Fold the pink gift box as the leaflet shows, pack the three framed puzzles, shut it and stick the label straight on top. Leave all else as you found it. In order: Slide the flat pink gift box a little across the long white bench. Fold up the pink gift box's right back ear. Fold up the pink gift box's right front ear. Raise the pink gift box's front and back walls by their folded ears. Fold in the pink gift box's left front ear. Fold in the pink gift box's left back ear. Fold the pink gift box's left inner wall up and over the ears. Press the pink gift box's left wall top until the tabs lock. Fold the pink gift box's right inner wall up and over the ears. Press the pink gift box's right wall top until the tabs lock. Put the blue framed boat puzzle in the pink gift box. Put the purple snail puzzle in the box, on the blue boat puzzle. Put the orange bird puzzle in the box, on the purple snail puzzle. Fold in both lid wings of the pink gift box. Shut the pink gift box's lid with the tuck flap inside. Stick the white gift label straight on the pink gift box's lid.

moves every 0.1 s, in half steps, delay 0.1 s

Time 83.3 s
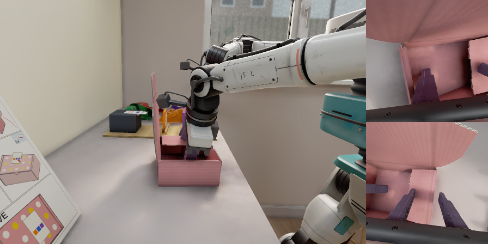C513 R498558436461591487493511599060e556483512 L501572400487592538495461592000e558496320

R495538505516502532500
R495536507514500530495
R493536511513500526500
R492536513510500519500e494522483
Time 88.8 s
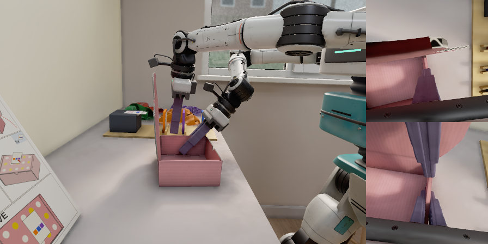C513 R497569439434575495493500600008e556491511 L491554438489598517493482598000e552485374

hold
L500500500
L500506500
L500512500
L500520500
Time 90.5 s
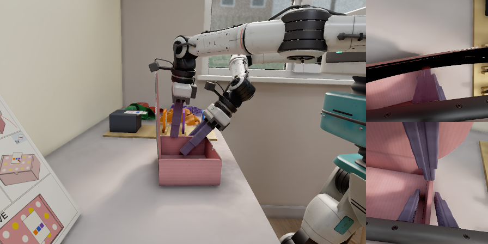C513 R498569439433574495493500600036e556491511 L491557438489598518493481598000e552487374

hold
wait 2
R494506501
R492508503
hold
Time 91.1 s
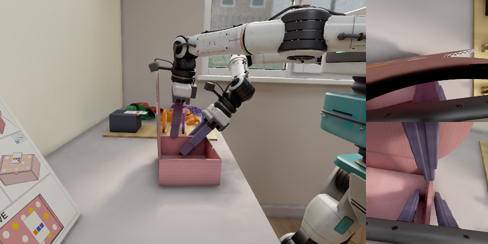C513 R497569439433574496493500600036e556492511 L491557438489598518493481598000e552487374

hold
L500532498
R498502500 L501518496
R502490500 L503492490496502499500
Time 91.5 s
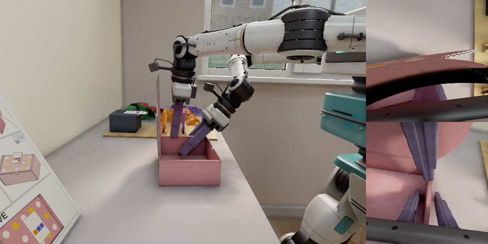C513 R497569439433574496493500600036e556492511 L491557438489598518493481598000e552487374

R510474501e503494504 L509464477496506499500e494470469
R518448502499500496500e508462517 L515446458498514502500e489458440
R523428507495498491500 L522450440498522502500
R525430523493498489500 L525462429496530499500
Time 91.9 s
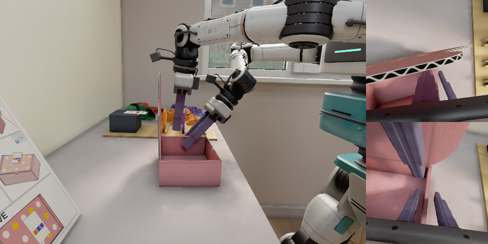C513 R500561440435576494493501600036e557488513 L494549431490598517501483599000e550482366

R531442542495500491500 L526468425494536499519
R536458565498502498500e550474565 L526472425494540501500
R542474582499504504500e565486575 L526474423494540501528
R543484590501504508500e577498578 L524474424494538499500e512480435
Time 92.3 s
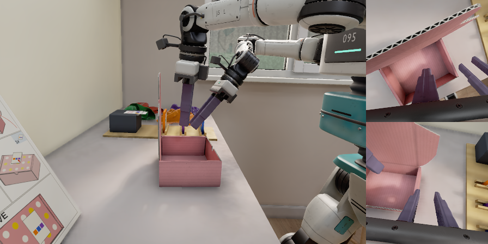C513 R507550451438578492493504600036e565480525 L499542415493599515528487595000e550477348

R544486594503506508500 L521472430494538499536
R544490596503506508500 L512472439494538499500
R542496596503504506510 L503472446494538499500
R540502596504504501500 L498472453494538501500
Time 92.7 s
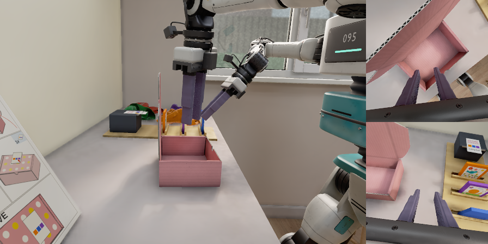C513 R517547471432574495496503600036e584481542 L503536401497599513554491584036e553474335

R540506596503504492532 L494472455494538501500
R540508596503504490500 L494470453494538501500
R538508598503504492540 L494470453494538501500
R536508593504504497537 L494470455494538501500
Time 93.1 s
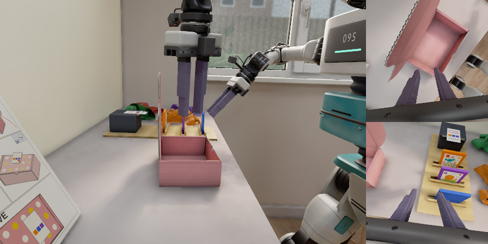C513 R526548492435576499499501600064e611486552 L502529390499600509576495565036e555472332

R534508585504504501537e609528498 L492472455494538501500
R524508562 L489474458494538501500e507482495
R515504538502502502500 L482476463494538501500
R508502519 L472484468494538501500
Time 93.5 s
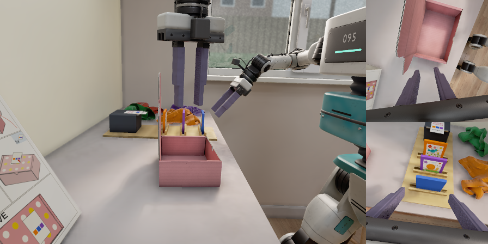C513 R532549508435576501500499600112e634491553 L500523381500600505591498541036e556469329

L463490475494538501500
L460494481496536501500
L464496485496530501500
L475498489496520503500
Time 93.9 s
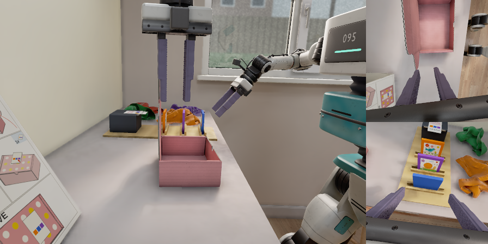C513 R532549509435576502501498600112e637491552 L492521376501600502599499515036e554468335

L487500494498512502500
L492500497500506502500
hold
hold
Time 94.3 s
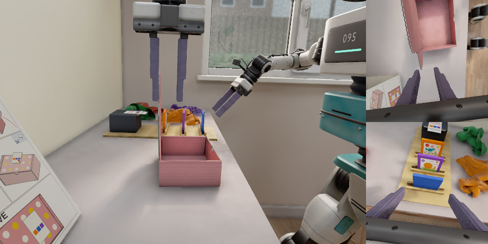C513 R533549509435576502501498600112e637491552 L489520375500600501600500507036e554468338

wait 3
R502498498
R504498499
hold
hold
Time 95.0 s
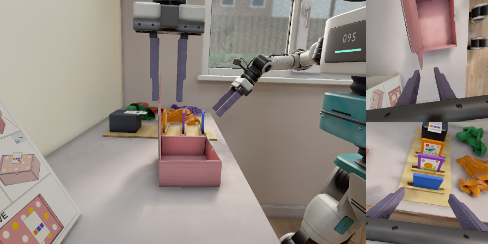C513 R533549509435576502501498600112e637491552 L489520375499600501600501507036e554468338

R498502500500500502500
R492508499499500506500
R482518500499500510496
R468532500498500514500
